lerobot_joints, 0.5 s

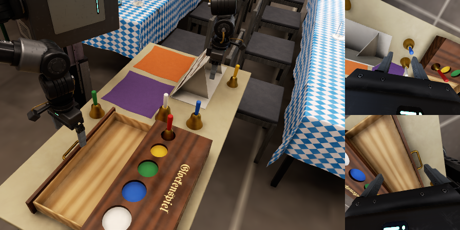R joints 108 35 -121 125 -65 1 76, 433 -249 227, 0 0 -100, -98 -18 0, 110. L joints 113 41 -124 99 -69 14 -5, 536 349 271, 0 0 -100, 50 -87 0, 51. Torso joints 818. Base. Camera 1059 -464 922, -48 54 -69, 69 72 8
{"right_j1.pos": 108.3, "right_j2.pos": 35.0, "right_j3.pos": -121.2, "right_j4.pos": 124.7, "right_j5.pos": -65.0, "right_j6.pos": 1.2, "right_j7.pos": 75.8, "right_grip.pos": 100, "left_j1.pos": 112.9, "left_j2.pos": 41.1, "left_j3.pos": -123.6, "left_j4.pos": 98.7, "left_j5.pos": -69.4, "left_j6.pos": 14.4, "left_j7.pos": -4.7, "left_grip.pos": 46, "t1.pos": 818.5, "forward.pos": 0.0, "left.pos": 0.0, "turn_left.pos": 0.0}

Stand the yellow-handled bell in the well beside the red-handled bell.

{"right_j1.pos": 108.3, "right_j2.pos": 34.9, "right_j3.pos": -121.2, "right_j4.pos": 124.7, "right_j5.pos": -65.0, "right_j6.pos": 1.2, "right_j7.pos": 75.8, "right_grip.pos": 100, "left_j1.pos": 114.8, "left_j2.pos": 53.4, "left_j3.pos": -131.1, "left_j4.pos": 93.3, "left_j5.pos": -68.5, "left_j6.pos": 13.4, "left_j7.pos": -22.7, "left_grip.pos": 46, "t1.pos": 818.4, "forward.pos": -0.1, "left.pos": 0.0, "turn_left.pos": 0.0}
